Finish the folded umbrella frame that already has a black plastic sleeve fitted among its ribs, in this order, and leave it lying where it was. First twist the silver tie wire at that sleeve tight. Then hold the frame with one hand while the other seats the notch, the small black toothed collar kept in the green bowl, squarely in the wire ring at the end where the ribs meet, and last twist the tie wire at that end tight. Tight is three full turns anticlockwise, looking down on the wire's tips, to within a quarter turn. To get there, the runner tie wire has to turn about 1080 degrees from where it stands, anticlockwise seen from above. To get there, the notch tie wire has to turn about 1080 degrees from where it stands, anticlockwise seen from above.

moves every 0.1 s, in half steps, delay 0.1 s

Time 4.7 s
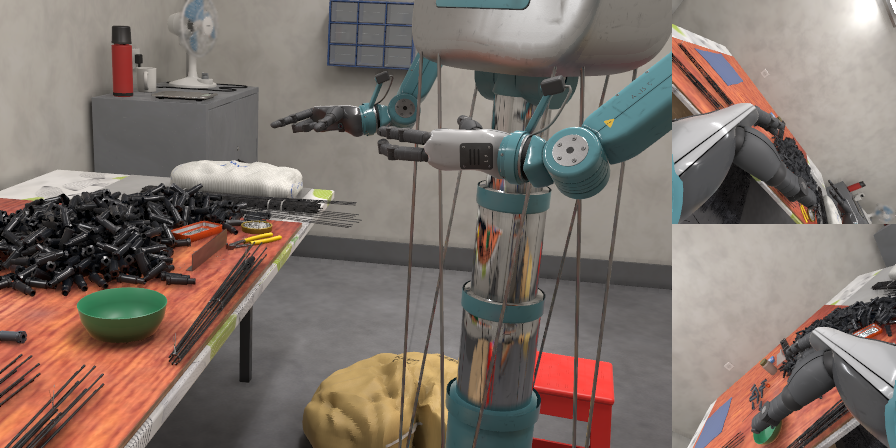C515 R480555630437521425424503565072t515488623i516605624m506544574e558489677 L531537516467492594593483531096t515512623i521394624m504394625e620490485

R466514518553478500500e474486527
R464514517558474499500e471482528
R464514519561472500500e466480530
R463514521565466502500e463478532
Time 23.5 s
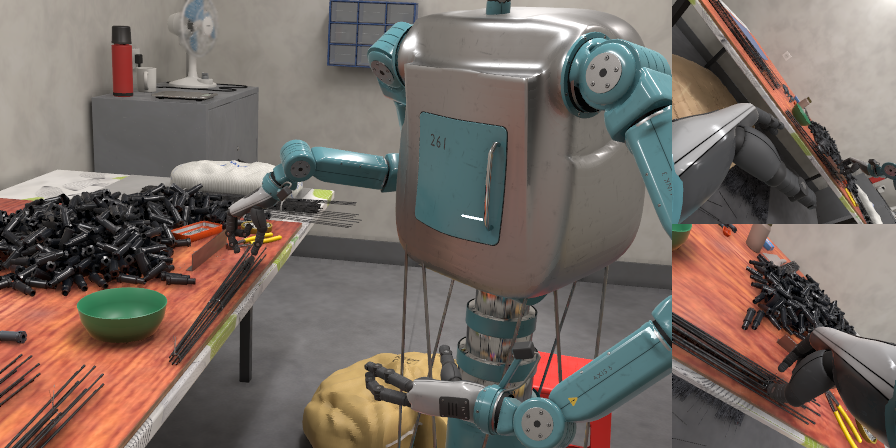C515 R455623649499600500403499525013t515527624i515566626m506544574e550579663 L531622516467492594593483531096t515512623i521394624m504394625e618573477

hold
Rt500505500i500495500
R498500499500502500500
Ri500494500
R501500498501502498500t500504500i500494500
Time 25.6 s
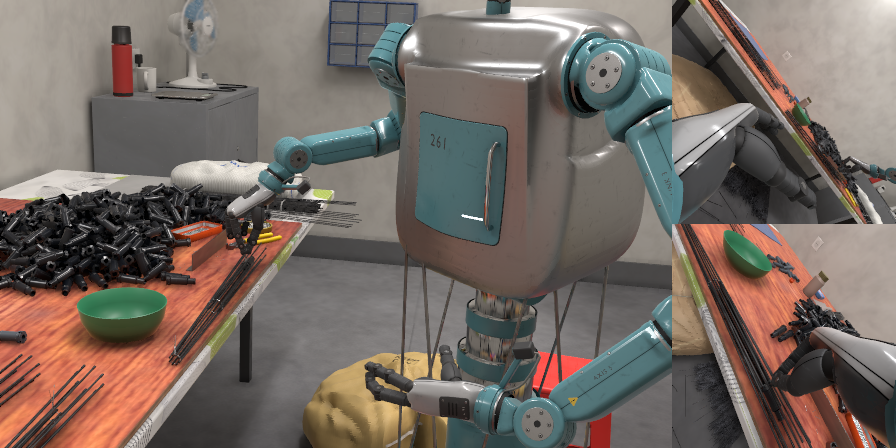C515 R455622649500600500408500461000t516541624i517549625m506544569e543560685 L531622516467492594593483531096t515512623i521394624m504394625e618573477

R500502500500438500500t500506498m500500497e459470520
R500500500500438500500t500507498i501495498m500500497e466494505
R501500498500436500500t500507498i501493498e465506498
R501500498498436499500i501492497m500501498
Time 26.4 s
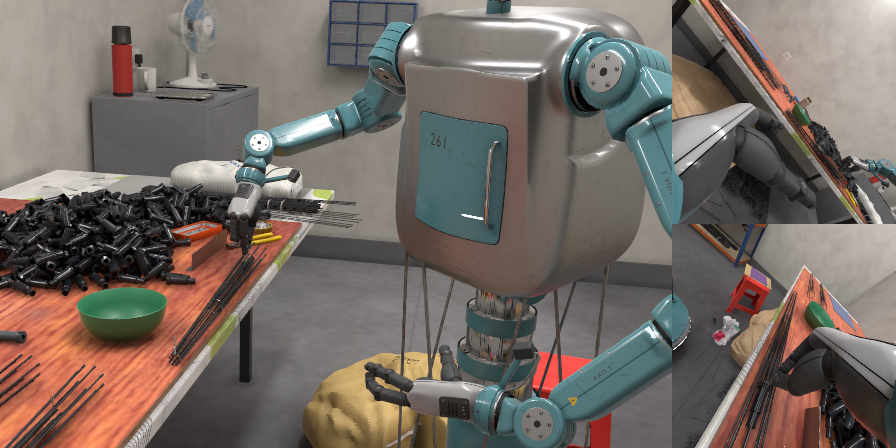C515 R455622648500600500476500403000t515542624i517548625m506545563e523551691 L531622516467492594593483531096t515512623i521394624m504394625e618573477

R500500500500436500500i501492497
R500502500502436501500t501510497i501491497
R500502500502438501500
R501502498500438500500i502490496
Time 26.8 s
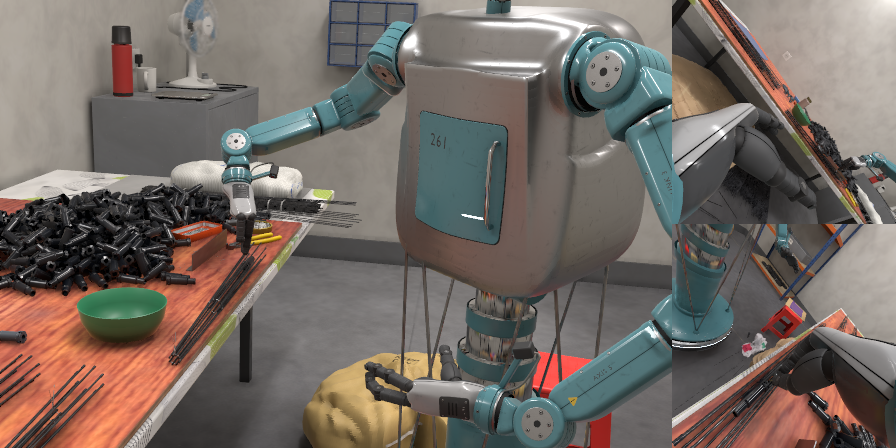C515 R455622648500600500523500403000t514542624i517549625m506545563e511550689 L531622516467492594593483531096t515512623i521394624m504394625e618573477

R500502500500438500500t502512496i502489496e438482484
R500502500500438500500t502513496
R500502500500438500500
R500502500500440500500
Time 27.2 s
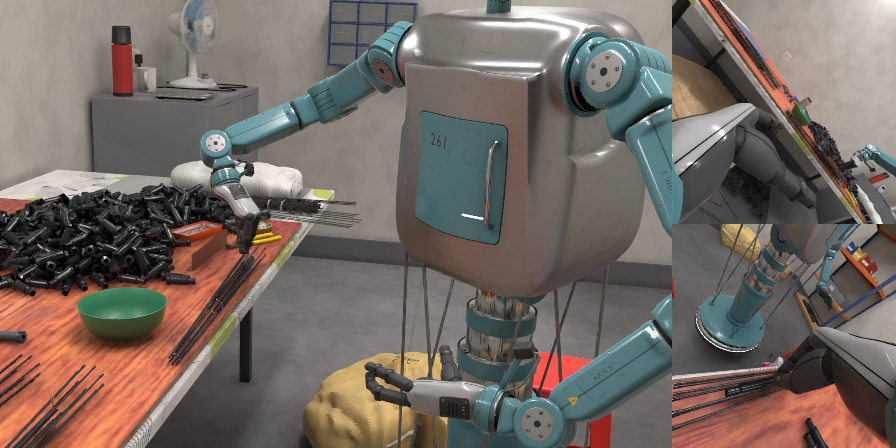C515 R455622648500600499564500423000t513542624i518546624m506545563e498547686 L531622516467492594593483531096t515512623i521394624m504394625e618573477

R500502500502446501500
R500502500502454501500e467492484
R500502500500466500500
R500502500500478500500
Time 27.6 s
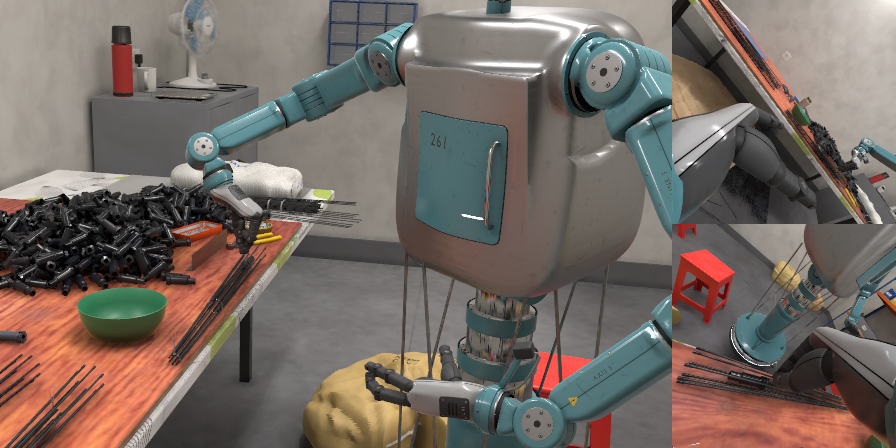C515 R455622648500600500588500452000t513543624i518546624m506545563e490545682 L531622516467492594593483531096t515512623i521394624m504394625e618573477

R501502498500488500500
hold
hold
Rt502508497i501493497
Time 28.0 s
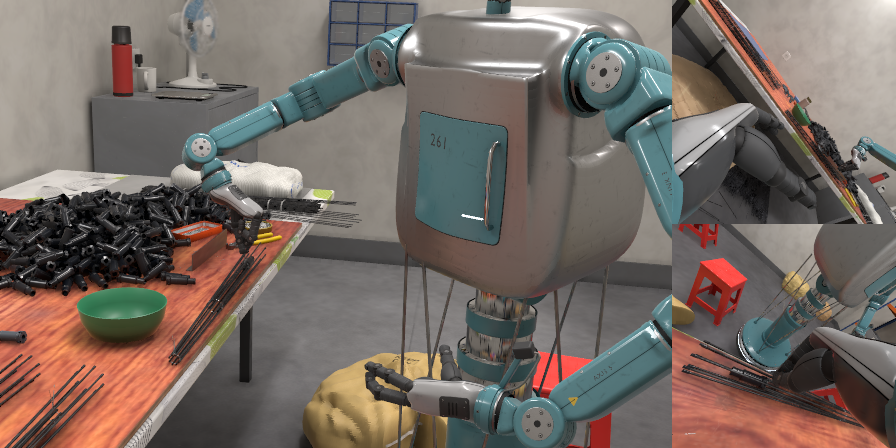C515 R455622648500600500591500459000t513544624i518546624m506545563e488545681 L531622516467492594593483531096t515512623i521394624m504394625e618573477

R500504500500502500500t501503499i500498499
R500504500500504500500t501499500i500501500m500500501
R500502500500504500500t501498500i500502501
R501502498500506500500t502498500i500503501
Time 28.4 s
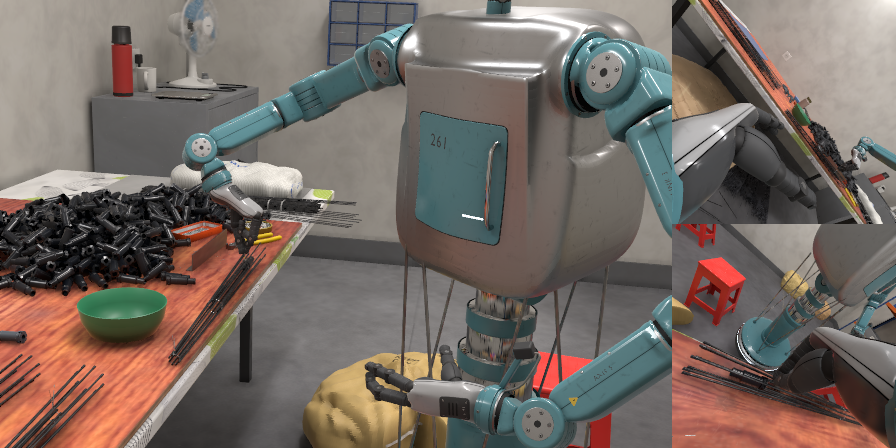C515 R455622648500600500591500457000t512542624i518547624m506545563e489545681 L531622516467492594593483531096t515512623i521394624m504394625e618573477

R499502497500510500500t501497500i499503501
R498502499500520500500t502493500i499510501m500499502
R500502500500532500500t503486500i498517501m500499505
R500502500500556500500t504481499i498522499m500499507
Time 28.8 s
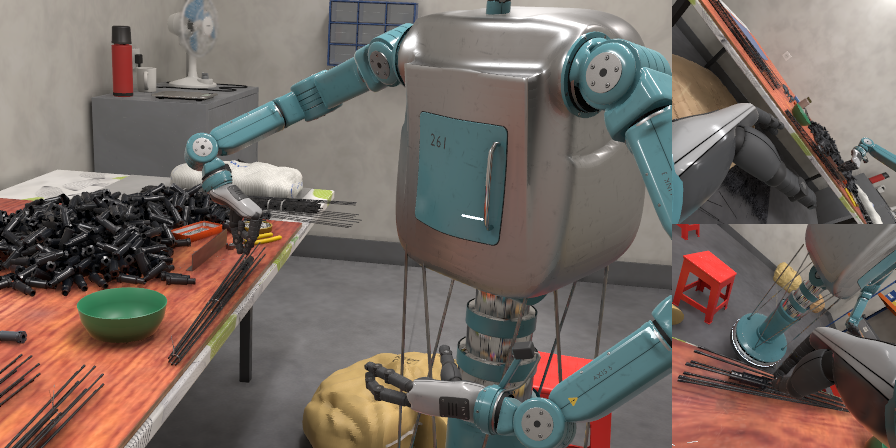C515 R455623648500600500585500448000t513537624i517553625m506544565e490545682 L531622516467492594593483531096t515512623i521394624m504394625e618573477

R501500498500578500500t502488500i498515500
R500500500500588500500t500498500i499505500m500501504e565500533
R499500502498590499500i500498501m500500502
R497500501498590499500t500504500m500500502
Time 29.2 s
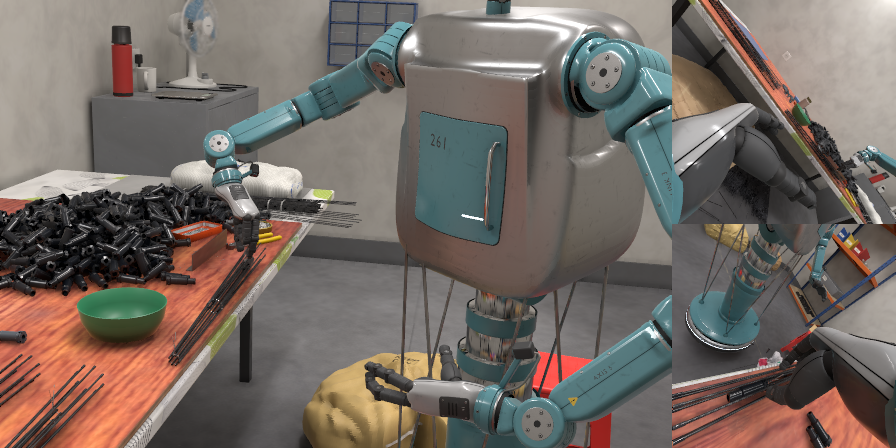C515 R455623648500600500544500410017t515524624i515570625m507544571e499544688 L531622516467492594593483531096t515512623i521394624m504394625e618573477

R499500502500590500500m500500502
R499500502502590501500m500500502
R499500502500590500500e578496514
R500500500499590502500e581508505
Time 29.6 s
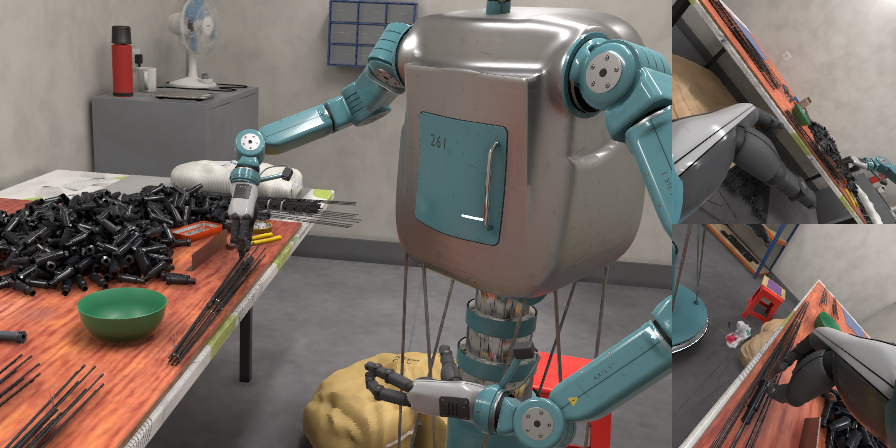C515 R455623649500600501478501402013t515527624i515567626m507543574e517548692 L531622516467492594593483531096t515512623i521394624m504394625e618573477

R500500500499588502500e578520496
R500500500499578502500
R500498500498566499500
R500500500498550499500
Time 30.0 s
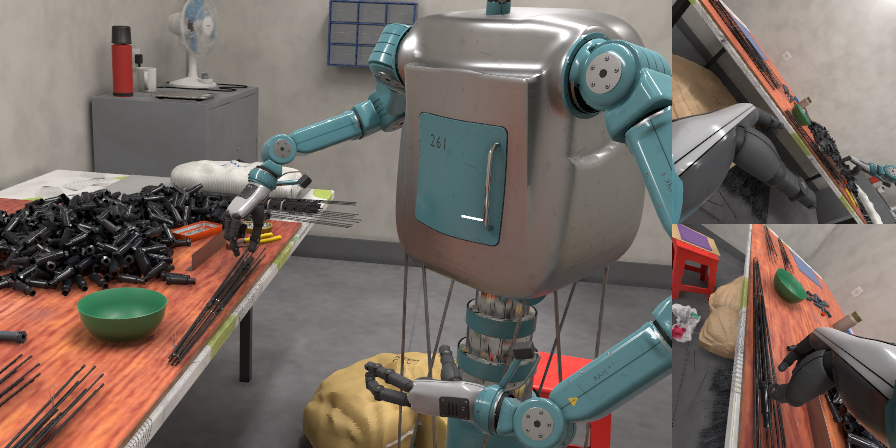C515 R455623649500600500427500432013t515527624i515567626m507543574e532550692 L531622516467492594593483531096t515512623i521394624m504394625e618573477

R500500500500534500500
R500502500500518500500
hold
hold
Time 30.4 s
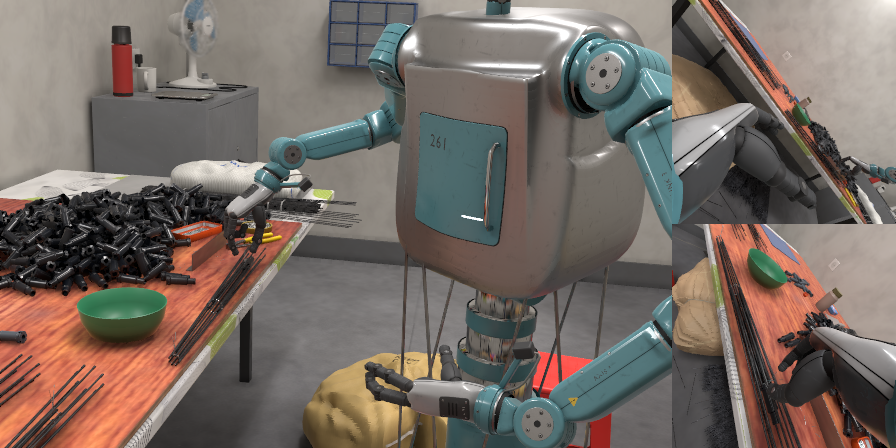C515 R455623649500600500414500449013t515527624i515567626m507543574e539555688 L531622516467492594593483531096t515512623i521394624m504394625e618573477

hold
R501500498500514500500t500503500i500495500
R499500496500530500500
R499498497500538500500t500503501i500494500
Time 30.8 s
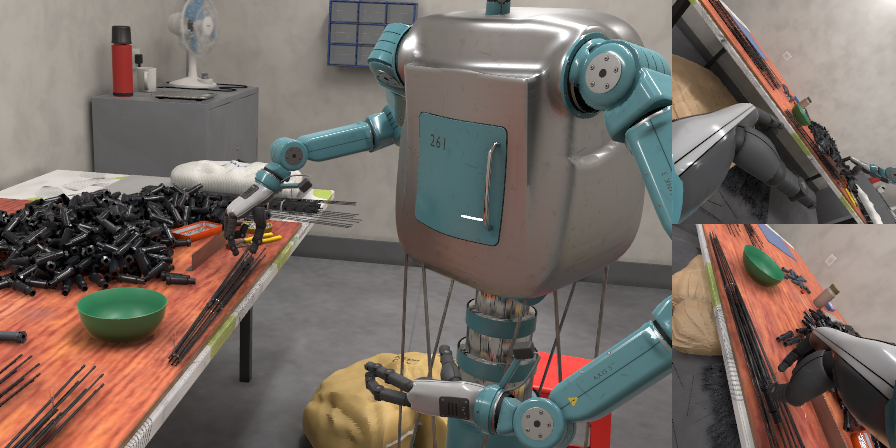C515 R455623649500600499410500456011t515529624i515565626m507543574e540557687 L531622516467492594593483531096t515512623i521394624m504394625e618573477

R500500500500538500500t500503501i501494500
R500500500500538500500t500504500i501494500
R500500500500534500500t500506500i501494500
R500500500502520501500t500506500i501494500
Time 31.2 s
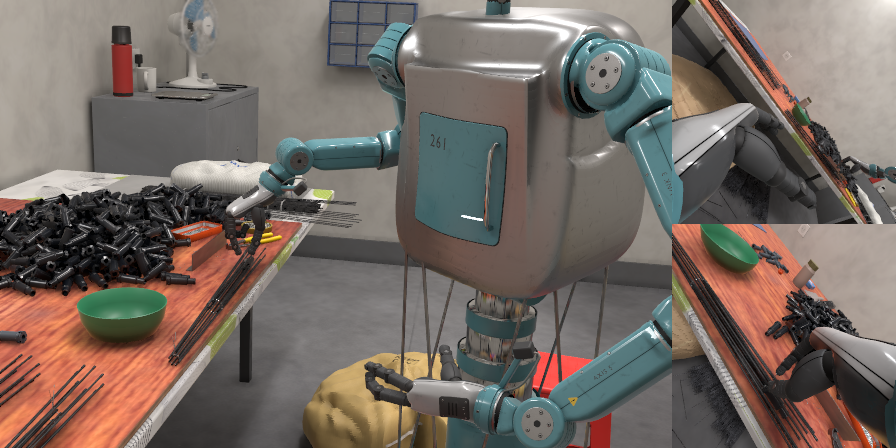C515 R455622648500600499402500482003t515532625i516558626m507543574e546567679 L531622516467492594593483531096t515512623i521394624m504394625e618573477

Rt500505500i501494500
Rt500506499i500495499
Rt500506500
R500500500500496500500t500502499i500498499
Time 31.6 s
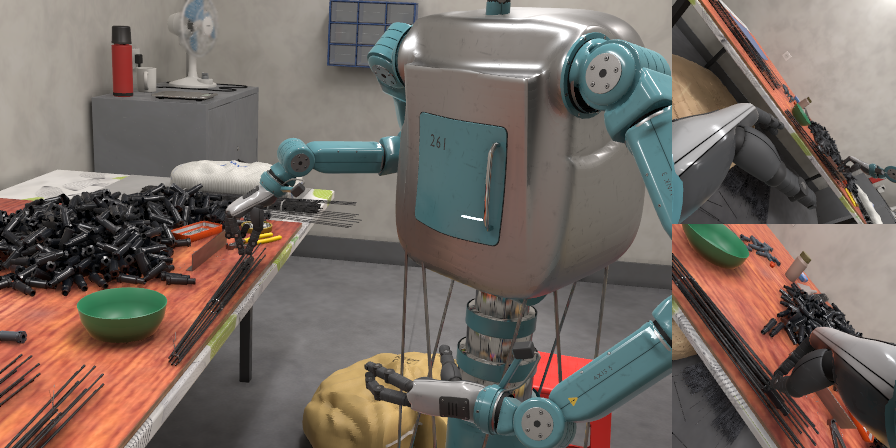C515 R455623648499600500401499488000t515539625i517550625m507543574e547570675 L531622516467492594593483531096t515512623i521394624m504394625e618573477

Rt500504498i501495498m500500499
R500500500500492500500t501508496i502492497m500500497
R501500498500488500500t501511496i501492497
R500500500500480500500t500510497i500497499m500500497
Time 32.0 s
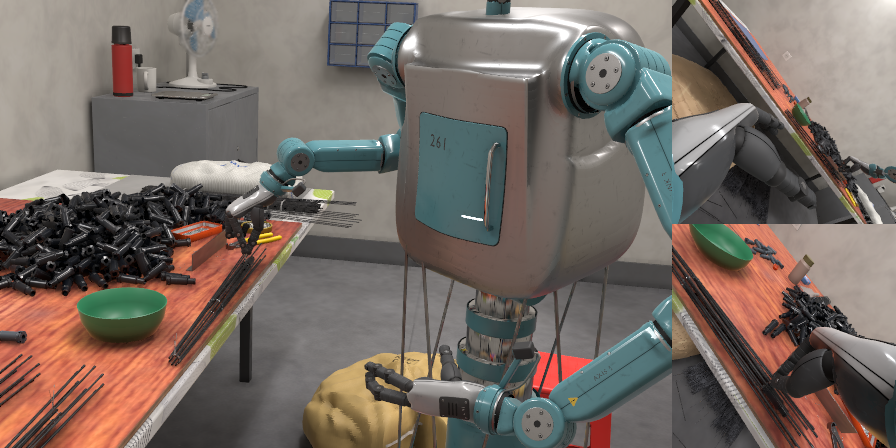C515 R455622648499600500401499483000t515539624i518545624m507543572e547569676 L531622516467492594593483531096t515512623i521394624m504394625e618573477

R500502500500470500500t501507498m500500497
R500502500500456500500t501506499i500498499m500500497
R500502500500446500500t502506499i501496499m500500497e455430556
R500502500500442500500m500500497e445432548
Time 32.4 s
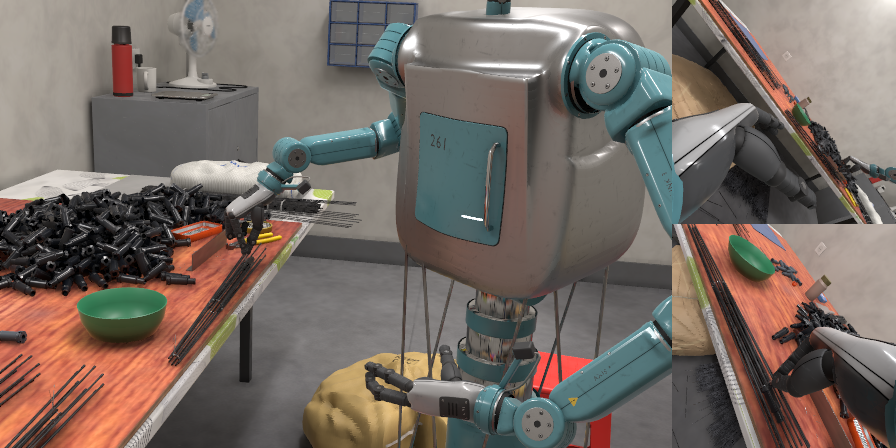C515 R455622648499600500412499453000t514540624i517546624m507544568e540557687 L531622516467492594593483531096t515512623i521394624m504394625e618573477

R500502500501440498500i501496498e451456530
R500500500501440498500t501507498i501494498m500501498e454472518
R500500500498440499500t501508497i501493497m500501498
R500502500498440499500t501509497i501491497m500501498
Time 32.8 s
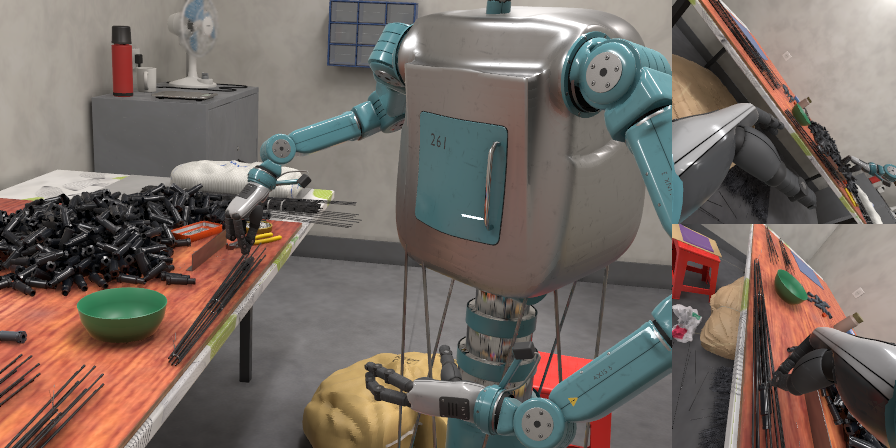C515 R455622648500600500436500423000t515541624i518548625m507544566e532550692 L531622516467492594593483531096t515512623i521394624m504394625e618573477

R500502500500440500500t502510497i501490496m500501498
R501502498500440500500
R500502500500440500500m500500499
R500502500500440500500t502511496i502489495
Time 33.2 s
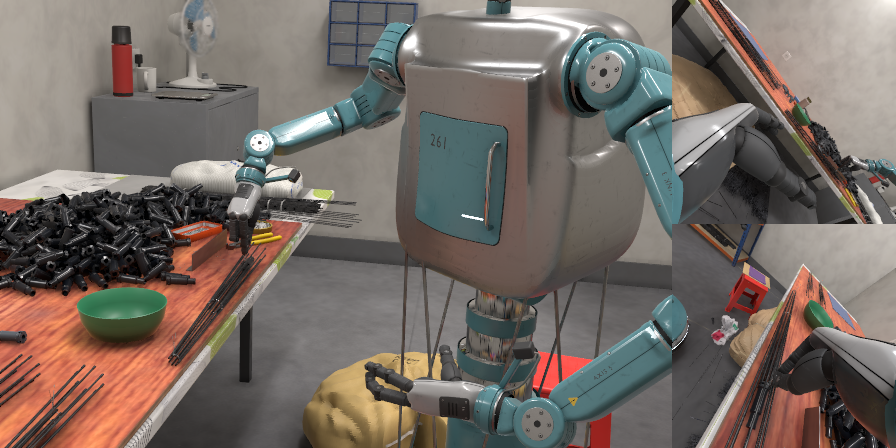C515 R455622648500600500475500403000t514541624i517547624m507545563e522549692 L531622516467492594593483531096t515512623i521394624m504394625e618573477

R500502500500440500500
R500502500500440500500
R500502500500440500500
R500502500502440501500i502491496
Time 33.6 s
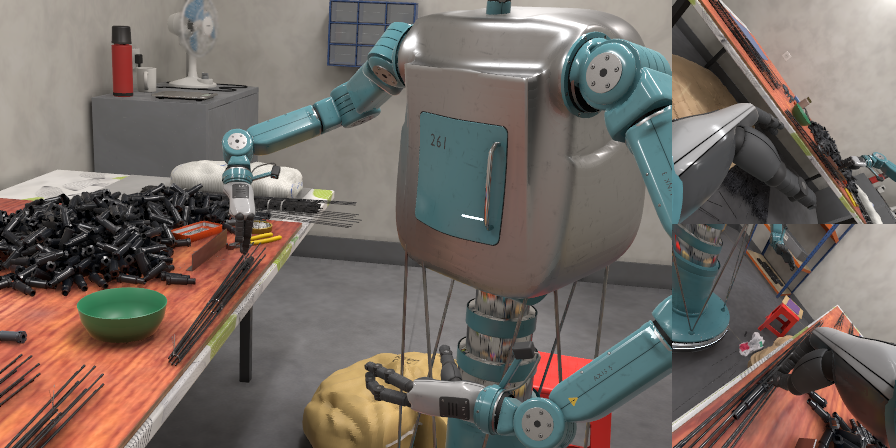C515 R455622648500600499519499402000t513542624i517546624m507545563e511549690 L531622516467492594593483531096t515512623i521394624m504394625e618573477

R500502500502440501500
R500502500502446501500e446482485
R499502502501456498500
R501502503501468498500
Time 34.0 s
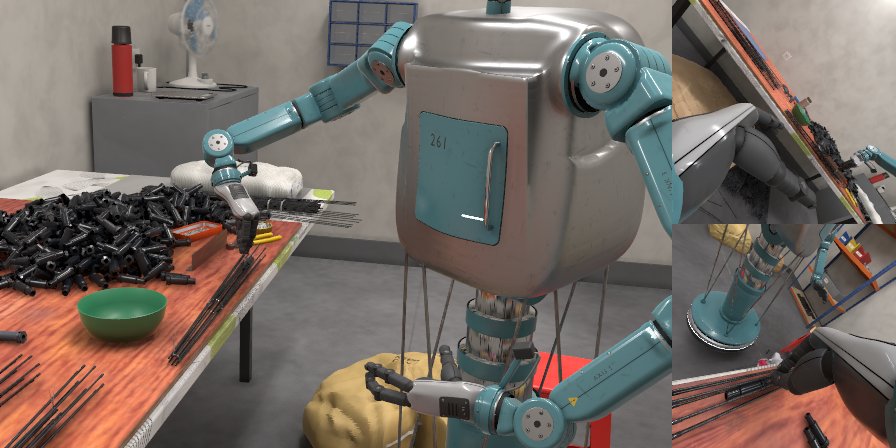C515 R455622648499600500557500418000t514543624i520546624m507545563e499546687 L531622516467492594593483531096t515512623i521394624m504394625e618573477

R502502501500478500500
hold
R500502500
hold
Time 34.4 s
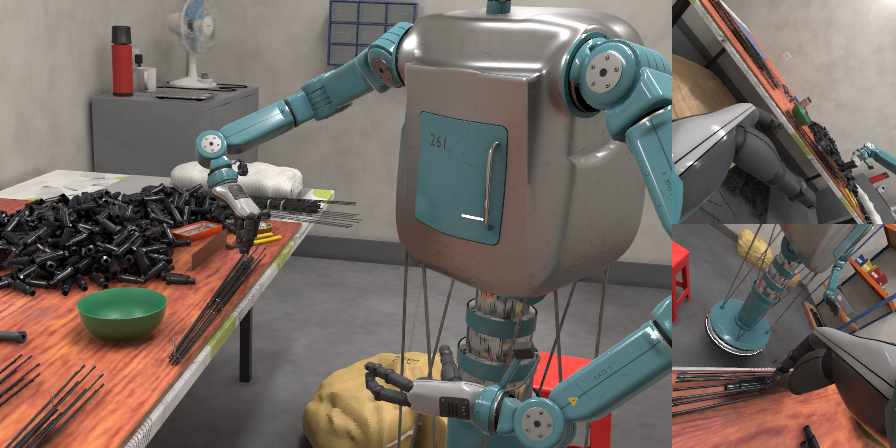C515 R455622648500600499567500426000t514543624i520546624m507545563e495545685 L531622516467492594593483531096t515512623i521394624m504394625e618573477

hold
Rt501505499i499495498
Rt500499500i500499500
R500502500500502500500i500501500
R499502497500504500500t501499500i501502500
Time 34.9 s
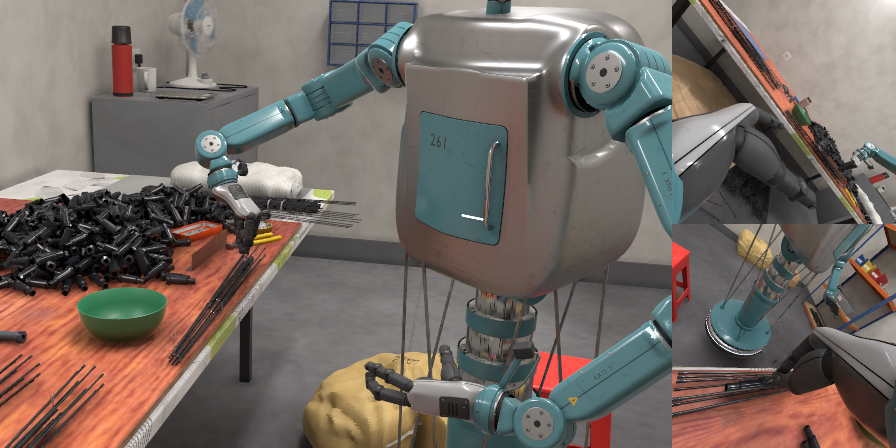C515 R455622648500600500567500426000t513542624i519546624m507545563e495545685 L531622516467492594593483531096t515512623i521394624m504394625e618573477

R500502500500508500500t501498500i500503500
R500502500500510500500t501498499i500505500
R500502500500520500500t502490500i500517501m500499504
R498502499500532500500t502484500i498525500m500498507
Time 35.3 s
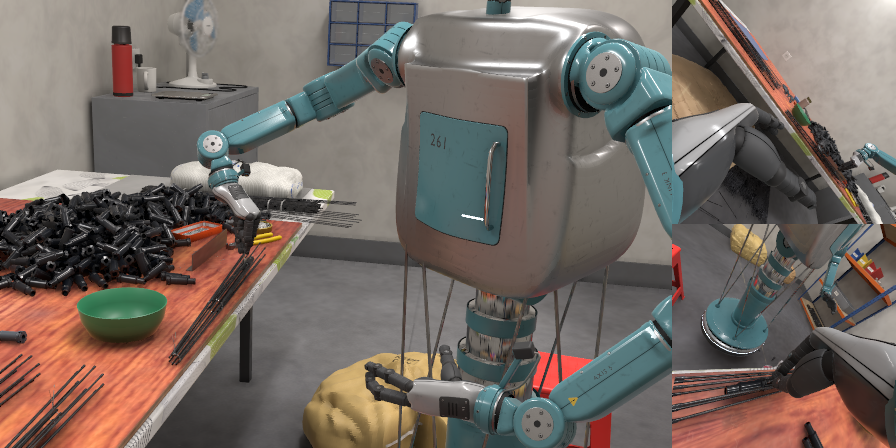C515 R455622648500600500562500422000t513540624i519547624m507545563e496545686 L531622516467492594593483531096t515512623i521394624m504394625e618573477

R500502500500556500500t503483500i497526499m500498508
R500500500500578500500t501493500i497511500m500500506
R500500500500588500500t500500501i498499501m500501504
R499500502500590500500t499504501i498494502e583508518
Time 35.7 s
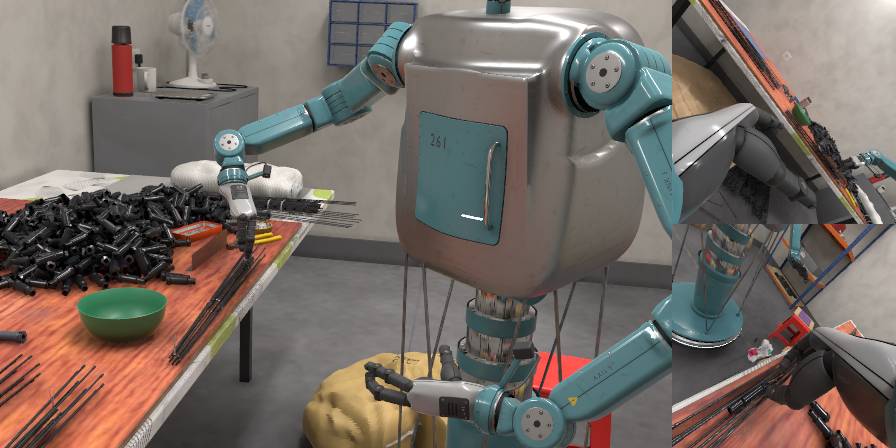C515 R455623648500600500521500402019t515524624i517572624m507543572e506548689 L531622516467492594593483531096t515512623i521394624m504394625e618573477

R499500502500590500500t500503500i499495501m500500502
R499500502500590500500
R500500500500590500500e581516499
R500500500499590502500e581528488
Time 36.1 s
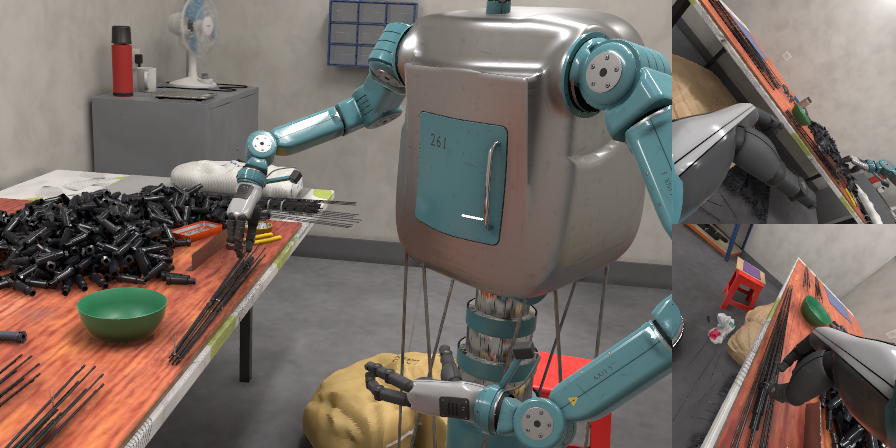C515 R455623648500600501456501410012t515528624i515566626m507543574e523549692 L531622516467492594593483531096t515512623i521394624m504394625e618573477

R500500500499590502500e579542475
R500498500500588500500
R500498500500580500500
R499500502499568502500e555580428
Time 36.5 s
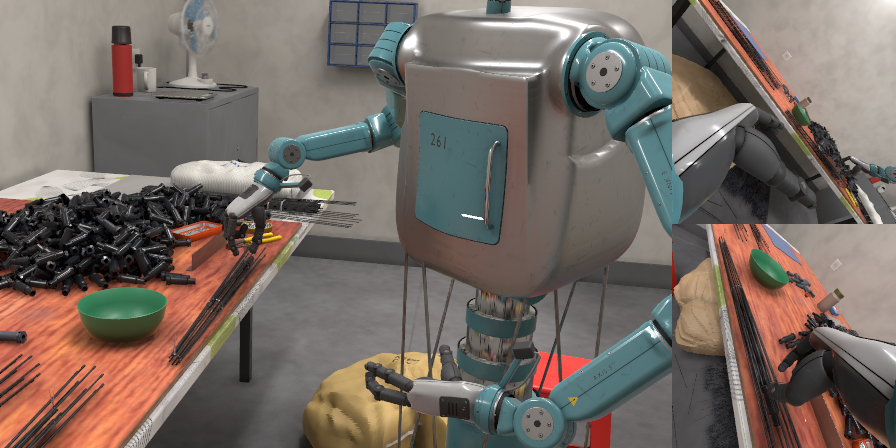C515 R455622648500600500411500455012t515528624i515566626m507543574e539557687 L531622516467492594593483531096t515512623i521394624m504394625e618573477

R499502502500550500500
R500502500500534500500
R500500500500516500500
hold
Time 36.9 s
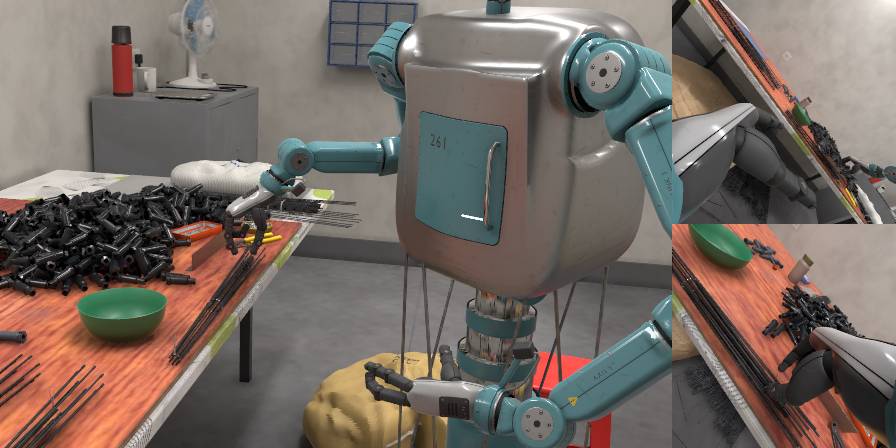C515 R455623648500600499401500487012t515528624i515566626m507543574e548571674 L531622516467492594593483531096t515512623i521394624m504394625e618573477

R500500500502500501500
hold
hold
R499500502500510500500t500501500i500497500
